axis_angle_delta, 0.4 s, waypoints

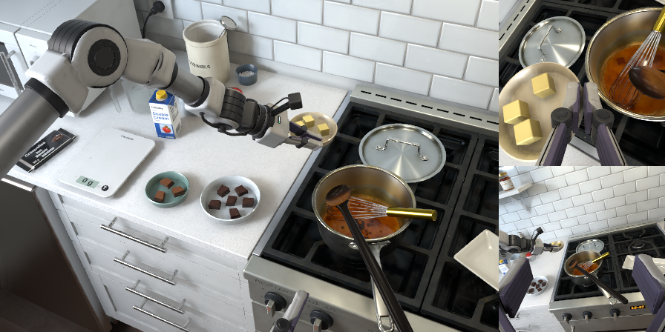R 569 -76 1418, 64 76 -7, 74 -64 -22, 96. L 760 479 1122, 80 -10 -60, -32 -91 -27, 4. Camera 408 -361 1976, 17 68 -71, 95 -31 -7

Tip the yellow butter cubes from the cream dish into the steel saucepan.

right position: 0.0 0.0 0.0; rotation: 0.64 -0.71 0.29 0.1
left position: 3.5 -10.1 0.3; rotation: -0.09 -0.09 -0.99 3.9; gripper: 0.0
